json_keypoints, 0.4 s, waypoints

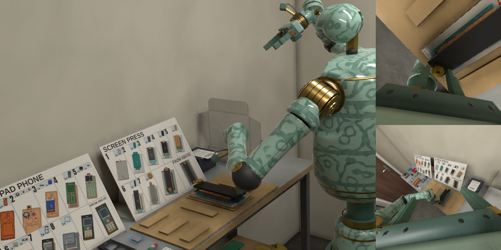R 368 -36 1407, 47 68 -56, 74 -65 -17, 110. L 371 216 921, 0 -1 -100, 64 -77 0, 39. Base. Camera -635 1601 1705, 64 -71 -29, -76 -64 -8
{"right": {"points": [311.3, -117.3, 1473.5, 320.0, 6.8, 1417.5, 416.2, -77.9, 1395.6]}, "left": {"points": [371.3, 217.3, 1041.2, 390.0, 193.9, 921.4, 352.2, 239.1, 921.1]}, "base": [0.0, 0.0, 0.000]}

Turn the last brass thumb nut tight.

{"right": {"points": [311.5, -117.3, 1473.5, 320.2, 6.8, 1417.4, 416.4, -77.9, 1395.5]}, "left": {"points": [372.4, 217.4, 1041.3, 401.4, 216.6, 921.2, 342.5, 216.1, 921.4]}, "base": [0.1, -0.2, 0.000]}
